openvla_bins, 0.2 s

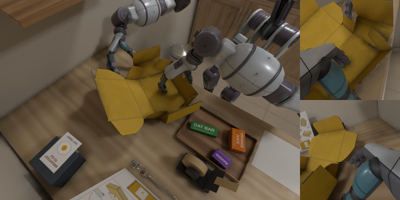R -117 -169 784, 52 83 21, -78 56 -28, 104, tips 21 -5 153, 30 120 155, 6 120 154. L 125 -72 725, 21 52 83, 97 -23 -10, 100, tips 21 4 153, 30 -117 155, 5 -117 154. Base. Camera 1381, 0 -55 -84

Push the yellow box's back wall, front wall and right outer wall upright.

128 128 128 128 128 128 223 128 128 128 128 128 128 128 128 128 129 130 131 128 128 128 219 128 128 128 128 128 128 128 128 128 128 128 128
